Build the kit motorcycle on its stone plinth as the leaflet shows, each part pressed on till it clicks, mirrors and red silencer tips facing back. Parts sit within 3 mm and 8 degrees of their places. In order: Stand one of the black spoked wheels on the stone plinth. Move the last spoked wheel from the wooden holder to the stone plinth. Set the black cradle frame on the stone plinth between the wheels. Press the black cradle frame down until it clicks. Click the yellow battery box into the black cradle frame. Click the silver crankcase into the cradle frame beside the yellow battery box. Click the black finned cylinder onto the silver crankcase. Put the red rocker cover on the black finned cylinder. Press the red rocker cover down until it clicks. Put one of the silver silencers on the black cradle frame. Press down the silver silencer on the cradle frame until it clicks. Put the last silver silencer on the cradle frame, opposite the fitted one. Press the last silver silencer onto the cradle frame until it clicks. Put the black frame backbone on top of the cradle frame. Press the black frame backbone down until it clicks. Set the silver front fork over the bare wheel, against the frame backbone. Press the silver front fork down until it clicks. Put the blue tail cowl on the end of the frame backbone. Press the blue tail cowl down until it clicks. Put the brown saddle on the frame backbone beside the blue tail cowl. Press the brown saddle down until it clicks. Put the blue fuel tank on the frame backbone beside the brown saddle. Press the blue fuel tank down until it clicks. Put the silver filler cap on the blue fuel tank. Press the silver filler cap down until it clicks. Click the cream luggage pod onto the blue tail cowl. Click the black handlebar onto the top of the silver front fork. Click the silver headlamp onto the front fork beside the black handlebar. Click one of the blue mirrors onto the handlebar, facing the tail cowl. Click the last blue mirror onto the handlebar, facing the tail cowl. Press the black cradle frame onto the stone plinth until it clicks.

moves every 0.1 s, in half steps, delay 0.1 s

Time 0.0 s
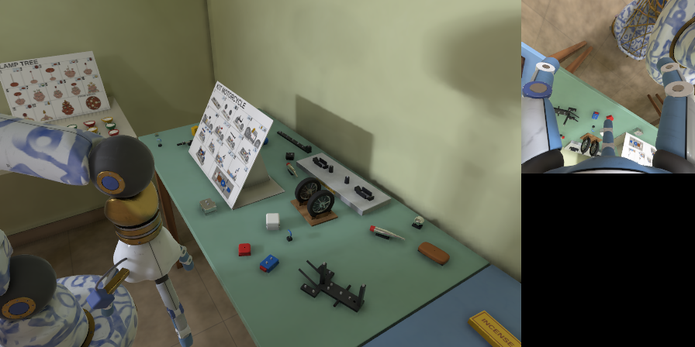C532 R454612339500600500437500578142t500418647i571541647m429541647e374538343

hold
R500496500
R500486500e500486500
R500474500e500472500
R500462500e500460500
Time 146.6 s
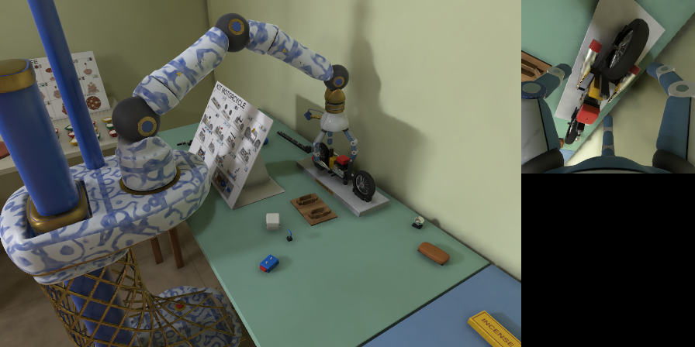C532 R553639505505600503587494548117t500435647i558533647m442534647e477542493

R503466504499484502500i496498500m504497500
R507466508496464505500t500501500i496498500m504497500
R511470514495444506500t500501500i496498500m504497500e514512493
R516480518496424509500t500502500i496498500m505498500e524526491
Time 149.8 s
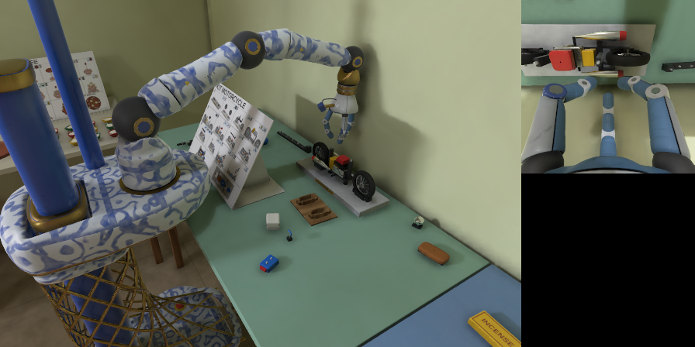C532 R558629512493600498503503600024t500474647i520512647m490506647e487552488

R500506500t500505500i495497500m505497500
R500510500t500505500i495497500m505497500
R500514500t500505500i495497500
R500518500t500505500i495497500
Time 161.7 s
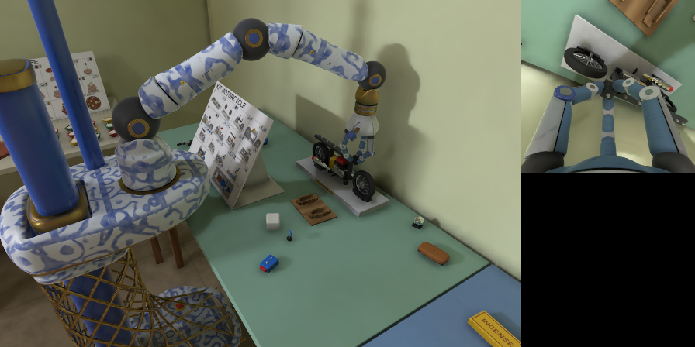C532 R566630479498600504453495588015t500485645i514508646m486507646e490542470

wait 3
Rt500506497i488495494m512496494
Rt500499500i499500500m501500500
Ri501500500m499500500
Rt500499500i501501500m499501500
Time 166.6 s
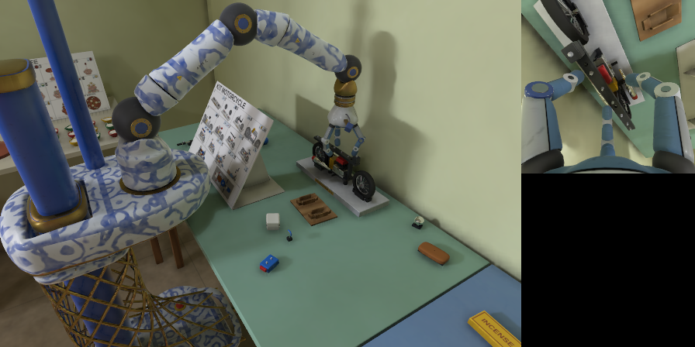C532 R555628493500600501414500551074t500450647i533519647m457522648e482533476

R495478506500506500500t500511500m510496499
R483480523501518498500
R469482543502532496500m505498500
R451492567503548495500
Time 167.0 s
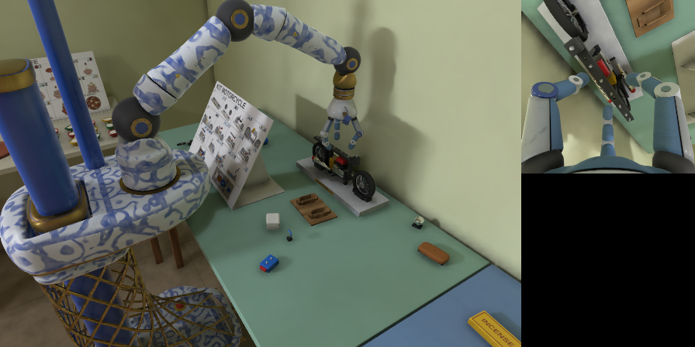C532 R553624496501600501419500559062t500461647i533519647m465520647e478530478

R437502587503564493500e440476558
R426510600503572493500m501500500
R424516606505576494500
R424518606506578496500
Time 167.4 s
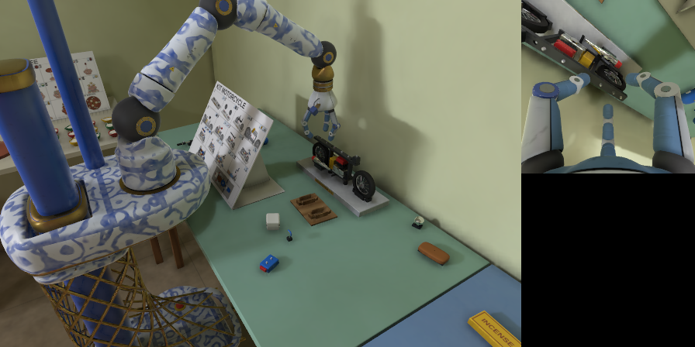C532 R542624512506600502448502585060t500462647i533518647m467519647e469526487

R424518606506580496500
R422520605509578495500e434516566
R424520606509578495500e430522564
R424518606511578496500e431528563
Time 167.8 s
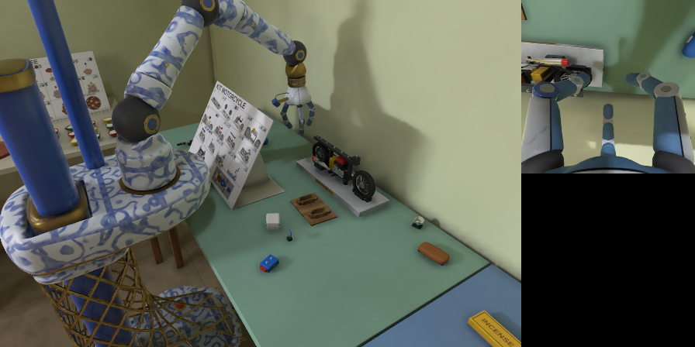C532 R523629537511599502509497600060t500462647i533518647m467519647e451529504

R424518606511578496500
R424520606511578494500
R424520606513578495500
R424520606513578495500
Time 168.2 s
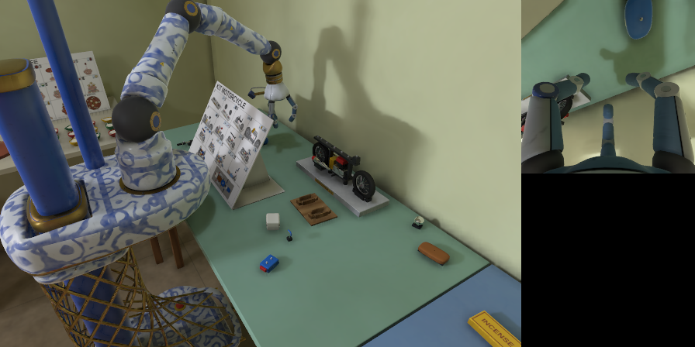C532 R509632556514599501556491583060t500462647i533518647m467519647e441535513

R425518604515576496500
R426520600515574496500
R432522594515570496500e454570536
R445522576512556497500
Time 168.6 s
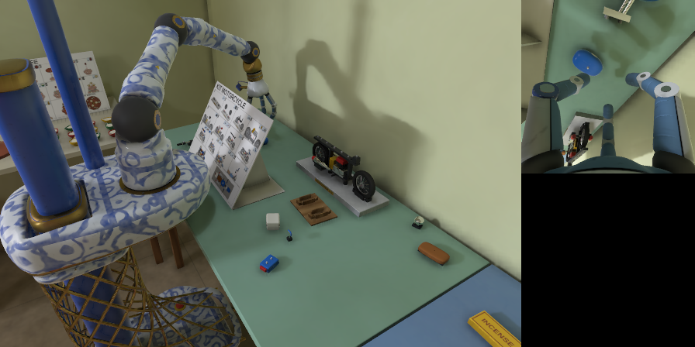C532 R493636578518598501590483539060t500462647i533518647m467519647e429546522

R458522556511540496500
R478518532507524499500
R491514515504512500500
hold
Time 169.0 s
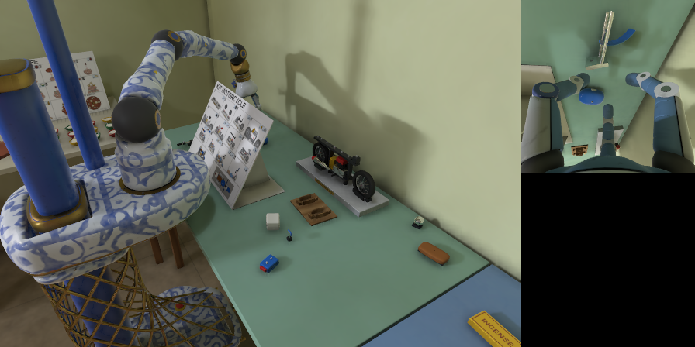C532 R484641590520598501598480507060t500462647i533518647m467519647e424558527

hold
hold
hold
hold
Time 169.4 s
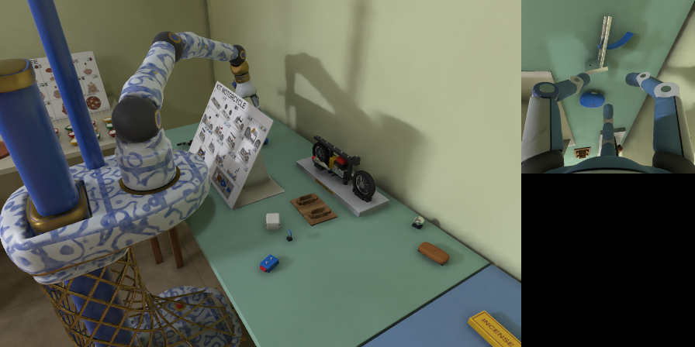C532 R484641591520598502598480506060t500462647i533518647m467519647e424558527

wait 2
Re507494499
Re520482494
R503500499e532474488
Re537472487
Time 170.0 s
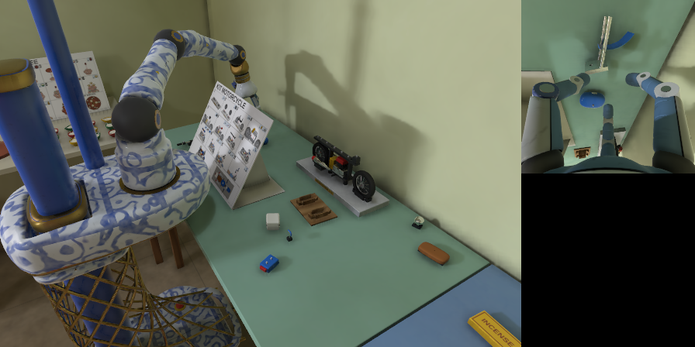C532 R484641591520598502598480506060t500462647i533518647m467519647e426556526

R500500500e540474486
Re540478486
Re540482486
Re537486487
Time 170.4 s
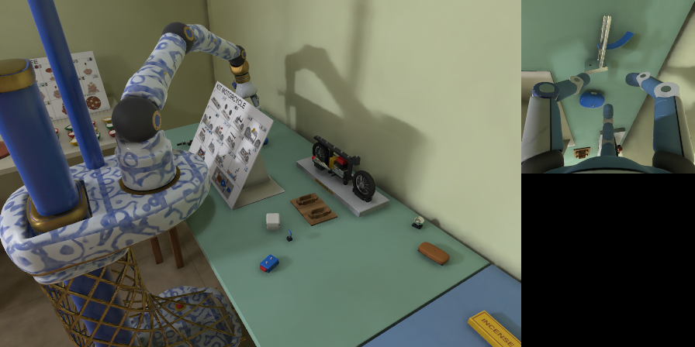C532 R484641591521598502598479506060t500462647i533518647m467519647e436550523

hold
hold
R498500499
hold
hold
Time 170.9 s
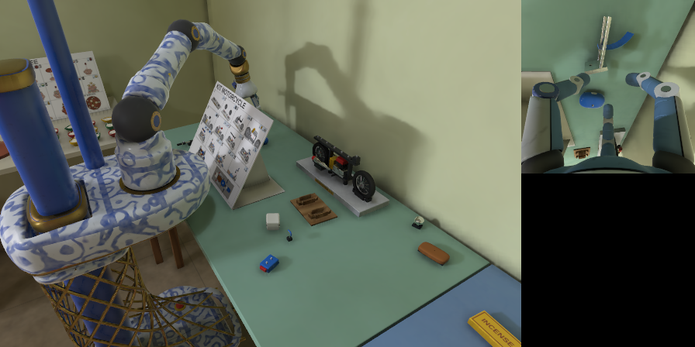C532 R484641591520598502598480506060t500462647i533518647m467519647e438549522

Rt500508500i503502500m497501500
hold
hold
hold
hold
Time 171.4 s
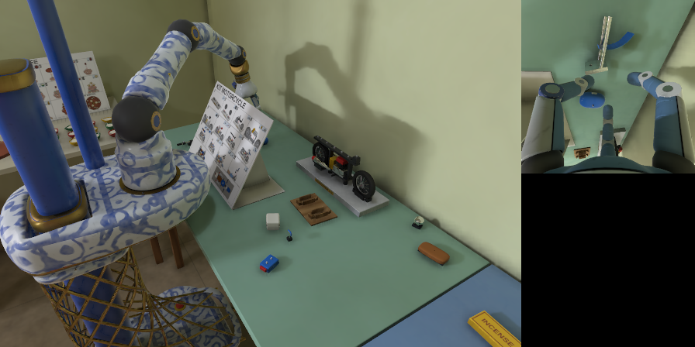C532 R484641591520598502598480506059t500470647i536520647m464520647e438549522

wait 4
R503512495
R502524490
R502528492
R500526496497500501500
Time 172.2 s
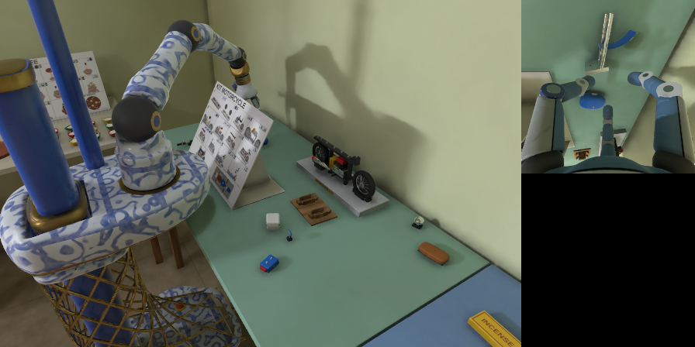C532 R484645590520598502598480506059t500470647i536520647m464520647e439550522

R500520500
R500516500500500500500
R500510500
R498504499
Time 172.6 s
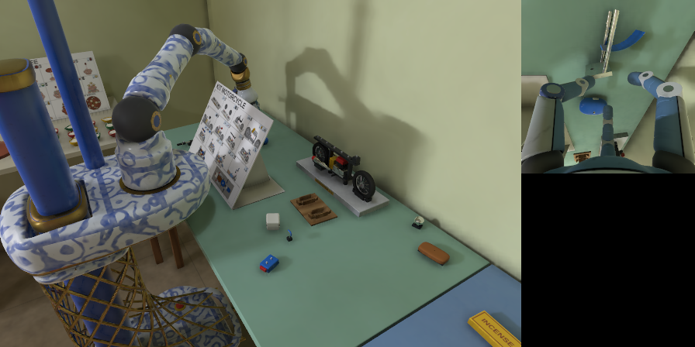C532 R484648589520598501598480506058t500470647i536520647m464520647e439552523

R494504499t500499500
R487502499t500498500
R483502499t500496501
R483502499t500494502
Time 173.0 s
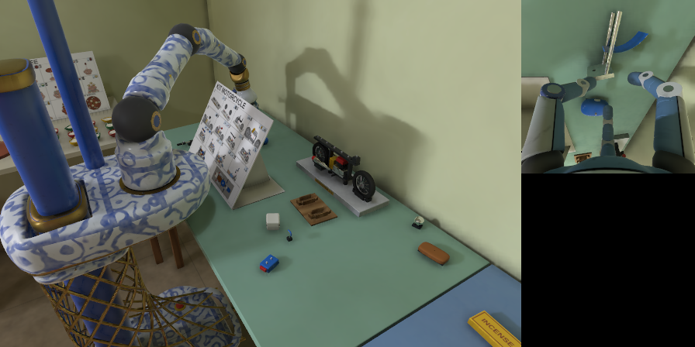C532 R483649589520598501598480506057t500472646i536520647m464520647e438552523

R483504499t500493502
R483506499
R485508499t500496502
R485506499t500502501
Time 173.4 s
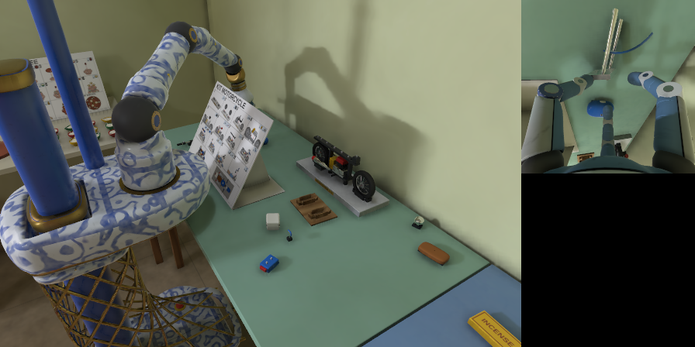C532 R479649589520598501598480506062t500466647i536520647m464520647e436551523

R486506498t500507499
R485508499t500512497
R485510499t500512496
R486512498t500509496
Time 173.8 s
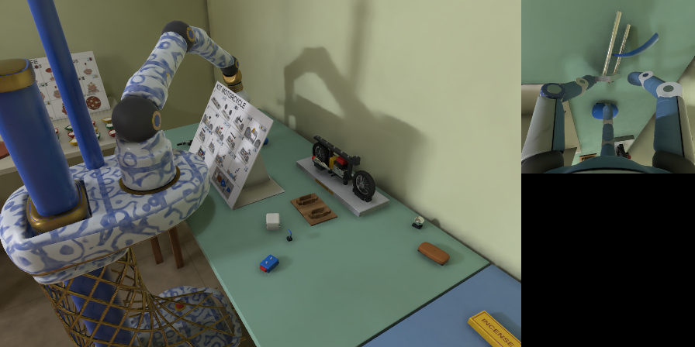C532 R475651589520598501598480506057t500473646i536520647m464520647e433550523

R486510498t500502498
R485510499t500493500
R485508499t500485503
R485506499t500485504
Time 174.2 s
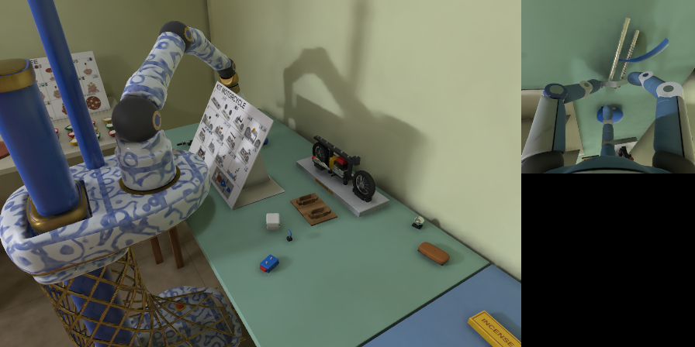C532 R472653589520598501598480506056t500474644i536520647m464520647e432550523

R487500499t500495503
R487498499t500503501
R487496499
R489498499t500504499
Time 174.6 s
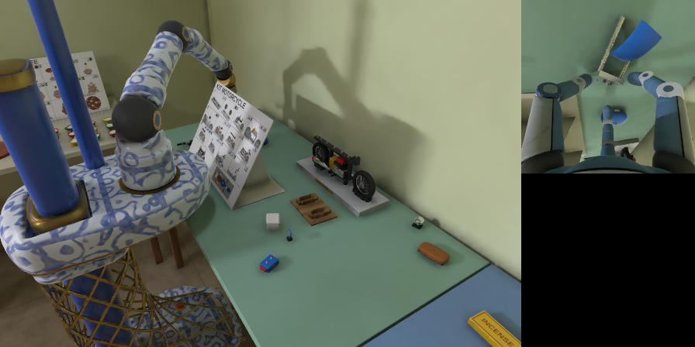C532 R470653588520598501598480506061t500466647i536520647m464520647e430550523

R494498499
hold
hold
hold
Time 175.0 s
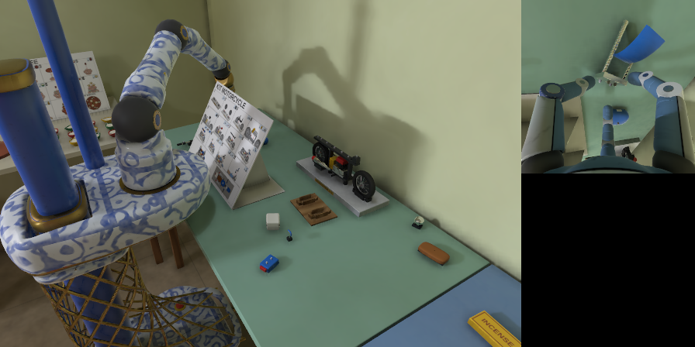C532 R468653588520598501598480506059t500470647i536520647m464520647e429549523

R500492500
R500484500502500501500
R506474501506498505500
R513468501513498510500
R522472504522496519500
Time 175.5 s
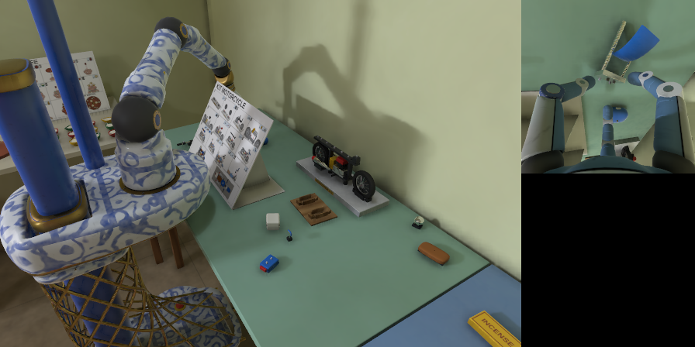C532 R469649589518598505598482507059t500470647i536520647m464520647e432545521

R528480506528496524500
R530492507528496524500
R525500507526496521500
R515508505516498514500
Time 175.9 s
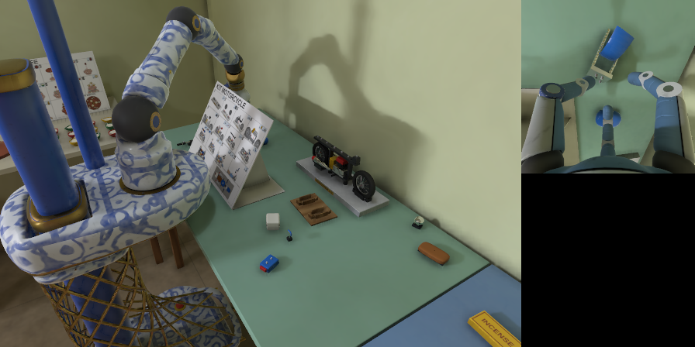C532 R473646590504598521600494507059t500470647i536520647m464520647e442540516

R510508502508500506500
hold
R500502500502500501500
hold
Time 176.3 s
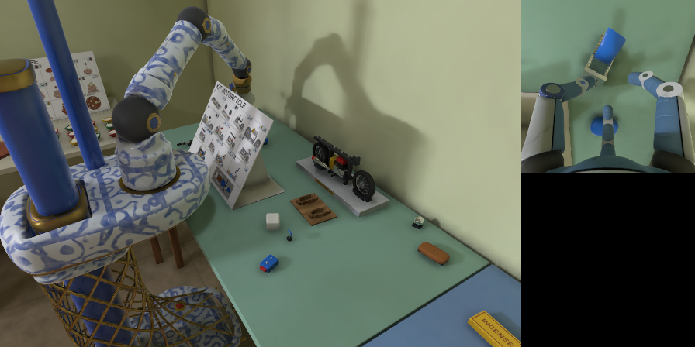C532 R475647591498596528600499507059t500470647i536520647m464520647e449540513

hold
hold
Rt500489500i493496500m507496500
Rt500486502i496498502m504498502
Rt500486502i496498502m504498502
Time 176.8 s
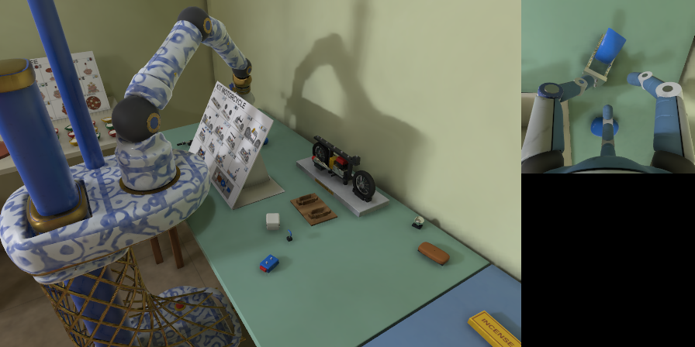C532 R475647591498596528600500507059t500462647i532518647m468518647e449540513

Rt500486500i496498501m504498501
Rt500489499i494497500m506497500
Rt500490499i493496500m507496500
Rt500494499i493496500m507496500
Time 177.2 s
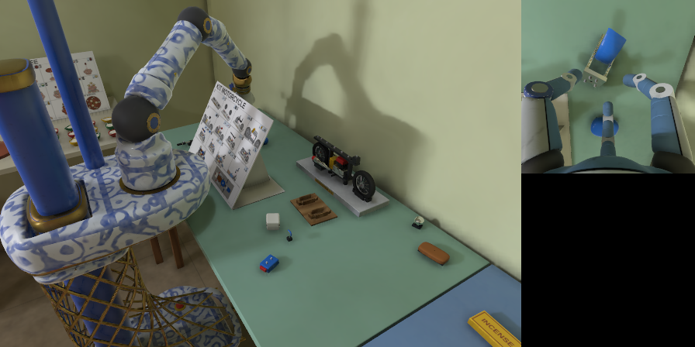C532 R475647591498596528600500508062t500448647i528516648m472516648e449540513

Ri493496499m507496499
Ri493496499m507496499
Ri493496499m507496499
Ri494496499m506496499
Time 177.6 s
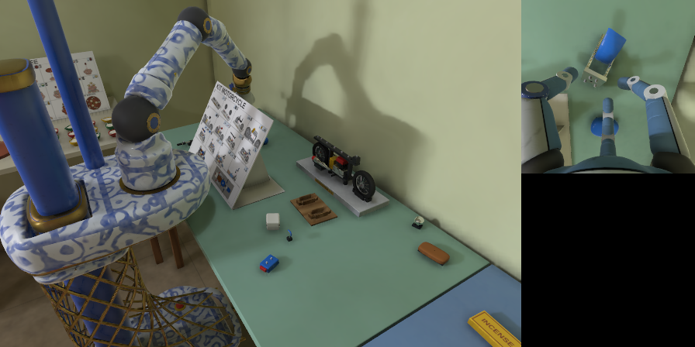C532 R475647591498596528600500508051t500444647i519511648m481511648e449540513

hold
R501502498
R499510497
R497522496501500503500
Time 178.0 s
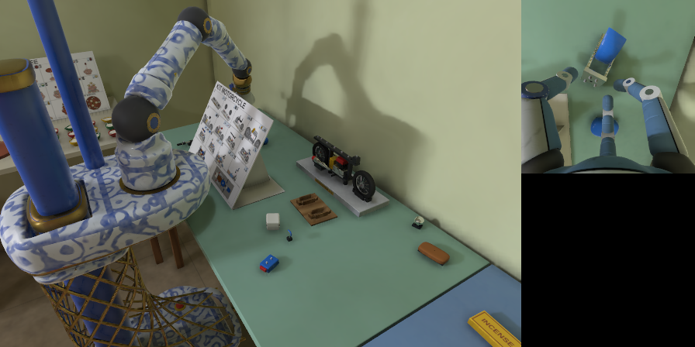C532 R475648591498596528600500507045t500444647i515509647m484509647e449540513

R497536496m501500500
R501546498
R501538498
R500524500
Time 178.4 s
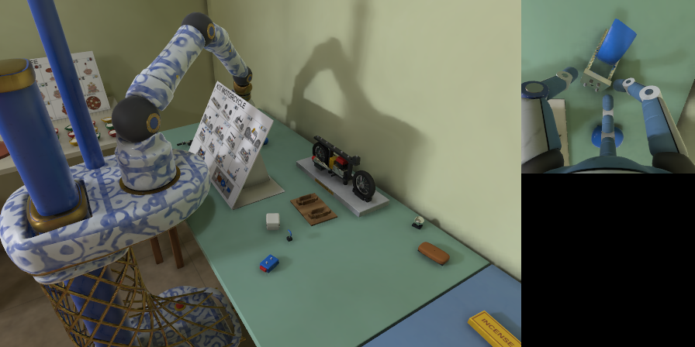C532 R475655591497596528600501508045t500444647i515508647m485509647e451544515

R500510500
hold
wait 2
Rt500506500i495497500m505497500
hold
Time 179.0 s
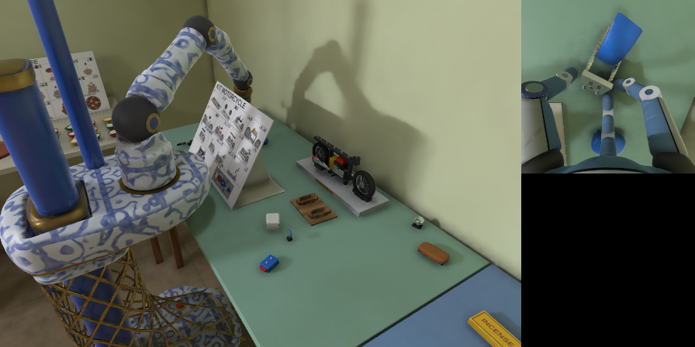C532 R475657591497596529600501507044t500444647i515508647m485509647e452546515

Rt500506500i495497500m505497500
Rt500505500i494497499m505497499
Rt500505500i494497499m505497499
Rt500501500i498499499m501499499
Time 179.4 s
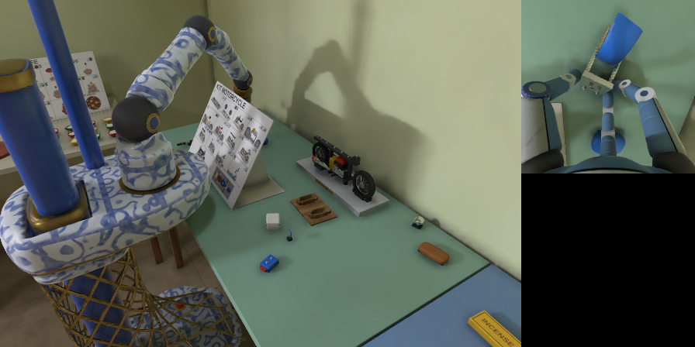C532 R475657591497596529600501507033t500450647i510506647m490506647e452546515

Rt500507499i493495495m508495495
Rt500514498i486491490m515491490
Rt500519496i482488486m519488486
Rt500519497i484489488m517489488
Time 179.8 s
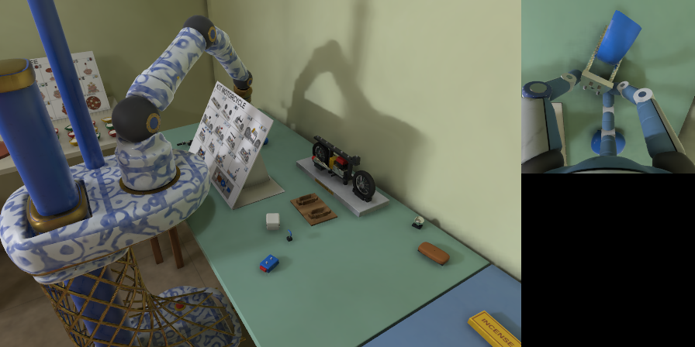C532 R475657591497596529600501507027t500451646i506504645m494505645e452546515

Rt500519497i484489489m516488489
hold
hold
hold
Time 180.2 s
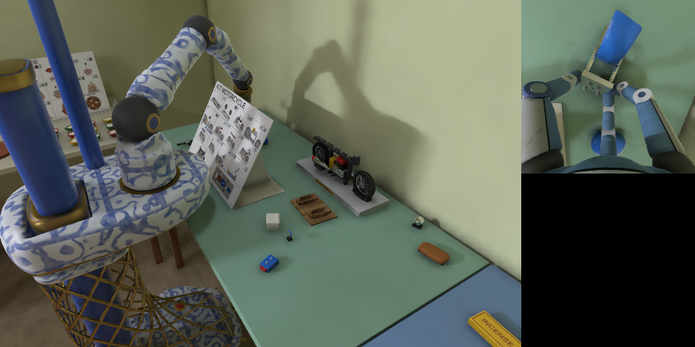C532 R475657591497596529600501507026t500452646i506504645m494504645e452546515

hold
hold
Ri485488489m515487488
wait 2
R503492493500502500500
R509484485501508503500
R524474467502520510500
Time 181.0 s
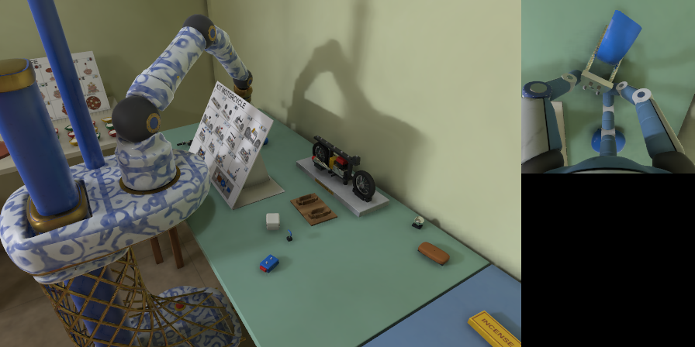C532 R476656590497596529600501506026t500451646i506504645m494504646e452545515

R540462448502534514500
R556452427501548521500i486488489m514486488
R568448412503558526500
R576446403502562528500
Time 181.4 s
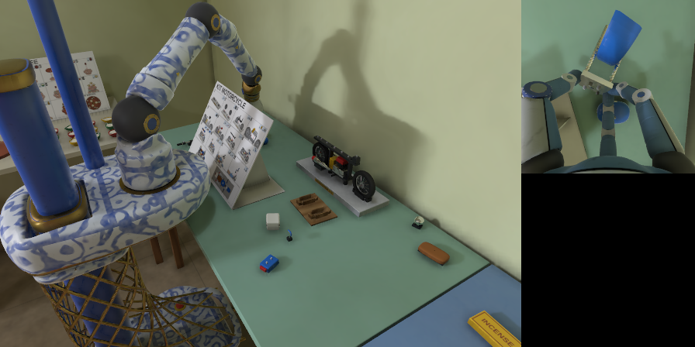C532 R485648578494595532597513479026t500451646i506503645m494504646e456537507

R578446400502562529500
R576446399502562529500
R576446399501562531500i487488490m513486489
R574446398498562532500
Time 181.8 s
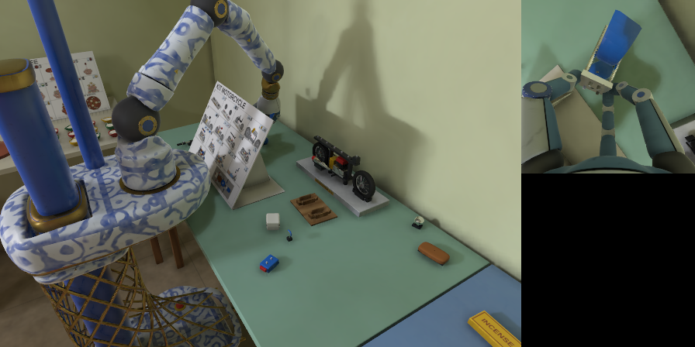C532 R501637558491592538573532440026t500451647i506503645m494503645e464526492

R573448397497562534500
R574448398497560534500
R575446396497560534500
R575448396497560534500
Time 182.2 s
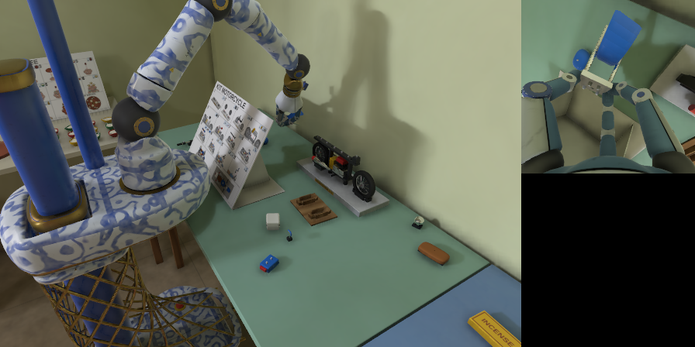C532 R516626536486590542531544416026t500451647i506503645m494503645e468521480

R574448398496558536500i488488491
R574448400496558538500
R574448400496558538500
R574448398494558537500
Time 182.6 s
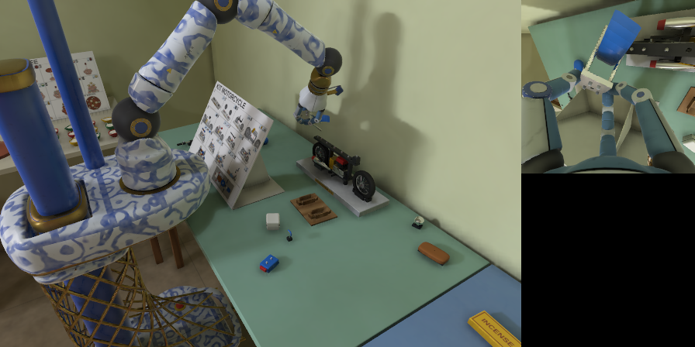C532 R534613512482586547475542413026t500451647i506503646m494503645e474521469

R574448398493556539500
R574448398492556540500
R574450398492556540500t500520496i489488491m512486489
R573454402493554539500
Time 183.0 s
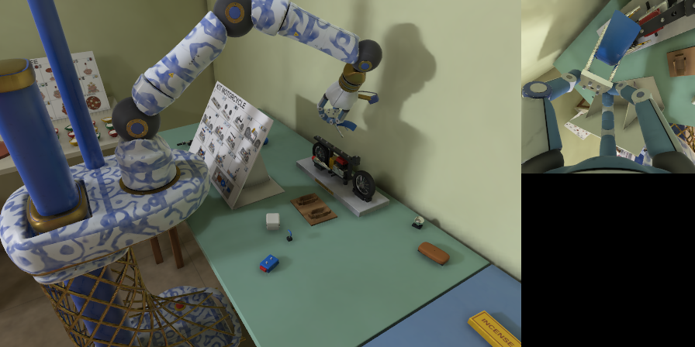C532 R549601491477583551432524430026t500451647i506503646m494503645e485530461

R568466408494550537500
R555498426494540531500
R541534446495530524500
R523576469498518514500i490489491m511486490
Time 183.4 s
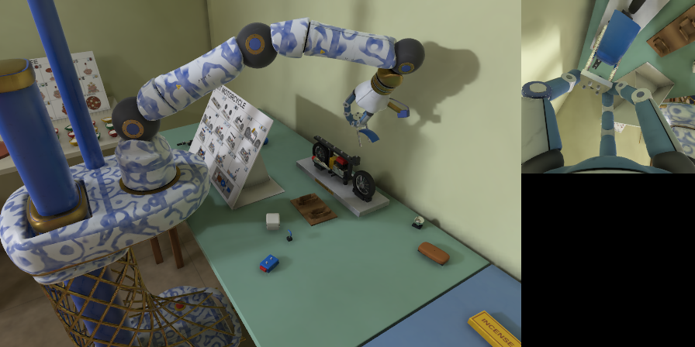C532 R560598476475581553413505451026t500450646i506502646m494503645e494541452

R511602485499508506500
R504602497
R502586501
R500556500i491489492
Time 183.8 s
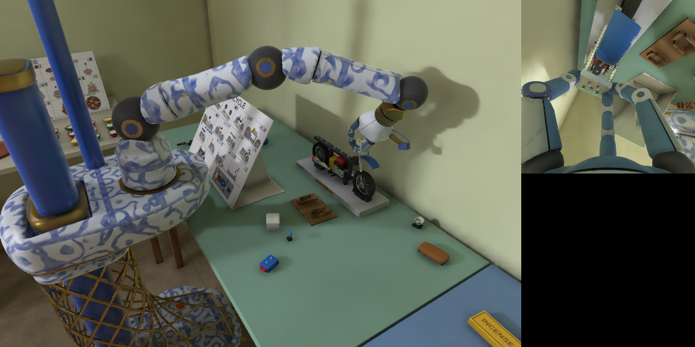C532 R562620473474580555410500456026t500450646i506502645m494503645e500555449

R500532500
hold
hold
hold
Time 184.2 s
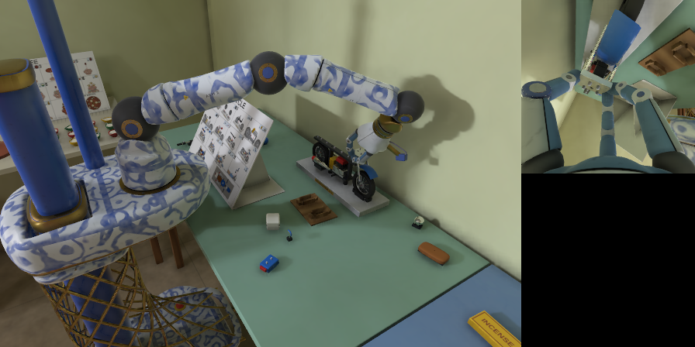C532 R562624473474580554410500457026t500450646i506502645m494503645e500556449

R500500500i492489493m510486491
hold
R497500501499500497500
R496502500497502496500
R496504500
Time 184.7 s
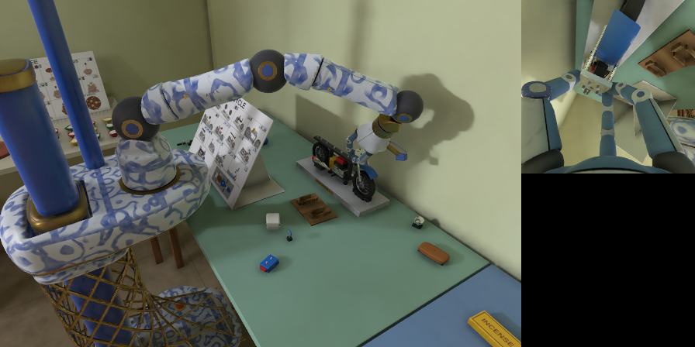C532 R562624473475581554410501457026t500450646i506502645m494502645e499554450

R497508501
R500506500
hold
hold
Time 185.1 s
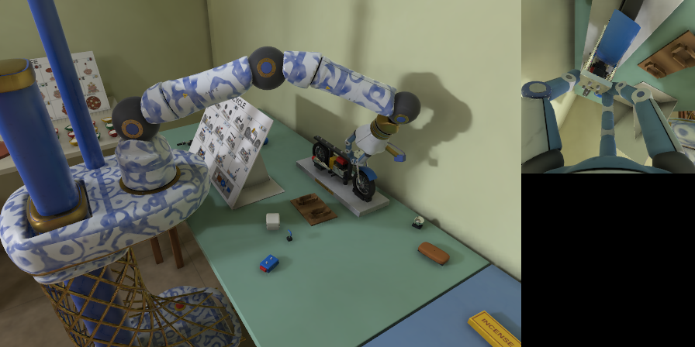C532 R562625473476581554410501457026t500450646i506502645m494502645e499554450

hold
R499502502
R499504502
R500506500
R498506499
R498506499
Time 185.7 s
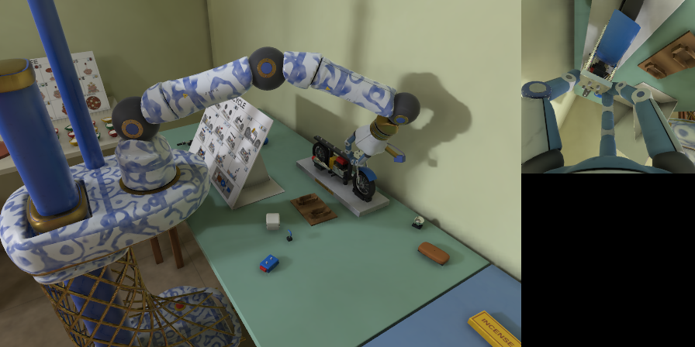C532 R562626473476581554410501457026t500450646i506502645m494502645e499554450

R500506500
hold
R500504500
hold
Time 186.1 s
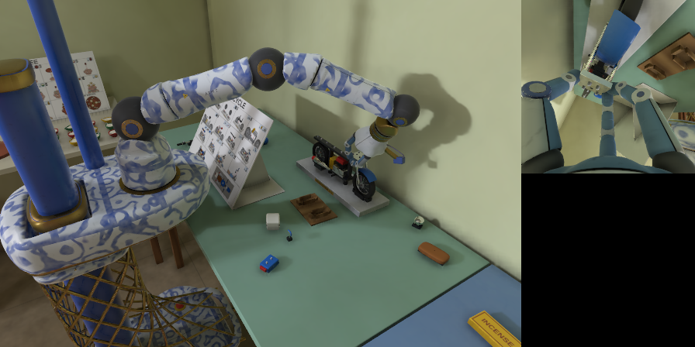C532 R562627473476581554410501457026t500450646i506502645m494502645e500554450

hold
R500506500t500511499i496494497m505493496
Rt500501500i499500500m501500500
Rt500499500i501500500m499500500
R499504502t500499500i502501500m499501500
R499500502t500498500i503501500m498501500
R500496500t500498500i503501500m498501500
